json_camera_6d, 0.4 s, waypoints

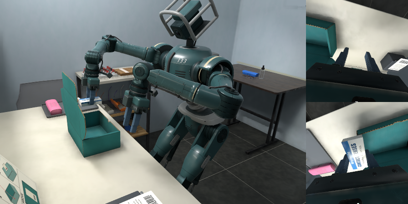R -309 -10 1182, -15 94 31, 47 34 -81, 48. L -86 88 889, -25 94 23, 52 33 -79, 51. Base. Camera 1374, 3 -93 -37
{"right": {"position": [-0.309, -0.010, 1.182], "rotation": [0.867, -0.026, 0.497, 0.475, 0.345, -0.810], "gripper": 0.048}, "left": {"position": [-0.086, 0.088, 0.889], "rotation": [0.814, 0.079, 0.575, 0.524, 0.329, -0.786], "gripper": 0.051}, "base": [0.000, 0.000, 0.000]}

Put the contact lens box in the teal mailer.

{"right": {"position": [-0.245, 0.049, 1.061], "rotation": [0.838, -0.042, 0.544, 0.525, 0.332, -0.784], "gripper": 0.038}, "left": {"position": [-0.086, 0.088, 0.889], "rotation": [0.814, 0.079, 0.575, 0.523, 0.330, -0.786], "gripper": 0.051}, "base": [0.000, 0.000, 0.000]}
